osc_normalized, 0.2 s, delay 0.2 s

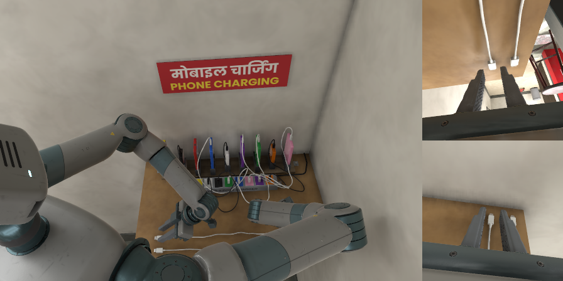R 564 -500 887, 33 -79 -52, -92 -39 0, 28. L 334 21 887, -28 61 -74, -91 -41 0, 32. Base. Camera -13 -384 1962, 59 29 -76, 38 -92 -6

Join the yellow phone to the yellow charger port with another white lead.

[0.010, -0.017, -0.052, -0.011, -0.005, 0.028, 0.71, -0.004, 0.017, -0.051, 0.000, 0.000, 0.000, 0.64, 0.000, 0.000, 0.000]
